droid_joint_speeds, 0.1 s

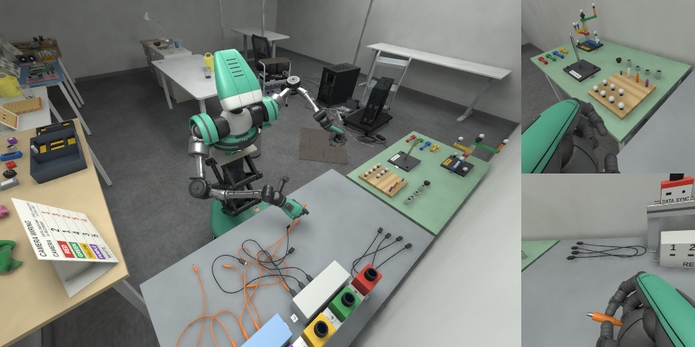R joints 59 29 -54 91 55 -44 61, 611 32 894, -3 73 -68, 100 3 0, 0, tips 17 35 106, 19 55 108, 7 45 62, -10 43 56, -22 42 51. L joints 61 117 -55 131 -121 55 -69, 440 470 990, 44 -20 -88, -42 -91 0, 14, tips 17 -27 107, 17 -68 108, 6 -43 74, -10 -40 66, -21 -39 59. Torso joints 213. Base. Camera 1018 -560 1748, -58 45 -68, 60 80 2

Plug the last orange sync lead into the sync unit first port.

[-0.24, 0.18, 0.38, 0.42, -0.30, 0.11, 0.68, 1.00, 0.000, 0.000, 0.000, 0.000, 0.000, 0.000, 0.000, 0.000, 0.000, 0.000, 0.000, 0.000, 0.000, 0.000, 0.000, 0.00, 0.00, 0.00, 0.00, 0.00, 0.00, 0.00, 0.86, 0.000, 0.000, 0.000, 0.000, 0.000, 0.000, 0.000, 0.000, 0.000, 0.000, 0.000, 0.000, 0.000, 0.000, 0.000, 0.000, 0.000, 0.000, 0.00]
